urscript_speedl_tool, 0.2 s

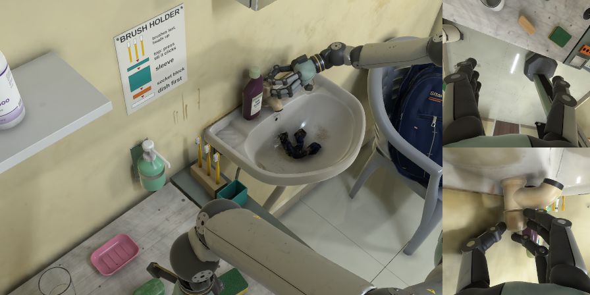R 178 1084 1225, -90 31 -30, 32 0 -95, 34, tips 0 -26 144, 23 20 145, 0 26 146, -23 -4 141. L -30 920 383, 0 100 0, 52 0 85, 126, tips 0 76 145, 23 -74 147, 0 -74 147, -23 -74 147. Base. Camera 1259, 1 75 66, 100 -1 0

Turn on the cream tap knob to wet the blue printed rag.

speedl(in_tool([0.000, 0.000, 0.000, 0.00, 0.00, 0.00]), a=5) # right
rq_move(168) # right
set_thumb([0.000, -0.033, 0.000]) # right
set_index([0.000, 0.039, 0.002]) # right
set_middle([0.000, 0.030, 0.000]) # right
set_ring([0.000, 0.048, 0.010]) # right
speedl(in_tool([0.000, 0.000, 0.000, 0.00, 0.00, 0.00]), a=5) # left
rq_move(0) # left
set_thumb([0.000, 0.000, 0.000]) # left
set_index([0.000, 0.000, 0.000]) # left
set_middle([0.000, 0.000, 0.000]) # left
set_ring([0.000, 0.000, 0.000]) # left
set_base([0.000, 0.000, 0.00])
